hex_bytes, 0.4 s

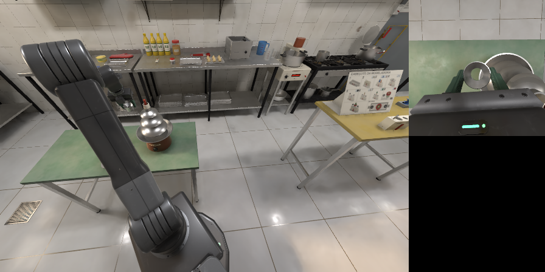R -453 465 695, -8 93 35, 98 1 19, 56. Base. Camera 1484, 0 72 69, 100 0 0

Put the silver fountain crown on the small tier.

857A933EC7DD80384B964800800800
